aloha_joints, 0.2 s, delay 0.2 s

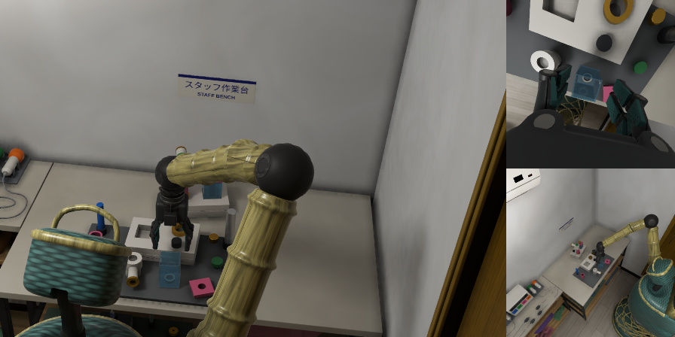R joints 156 19 27 116 -35 -54 42, 627 -131 140, 1 0 -100, -2 -100 0, 72. Torso joints 443. Camera -860 -257 1481, 81 -4 -59, 0 -100 7
[2.719, 0.334, 0.463, 2.029, -0.604, -0.935, 0.728, 0.65, 0.443]

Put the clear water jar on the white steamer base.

[2.737, 0.341, 0.461, 2.088, -0.609, -0.906, 0.727, 0.65, 0.443]
